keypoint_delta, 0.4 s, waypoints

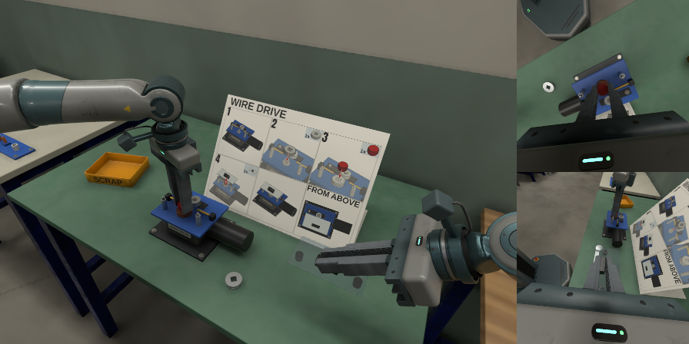R 121 419 323, -70 60 40, 50 1 87, 13. L -167 492 537, 0 100 0, -67 0 74, 24. Base. Camera 1445, 1 60 80, 100 -2 0

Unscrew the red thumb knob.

R500500500506500510494500489 L501500500509500474488500528 B500500500
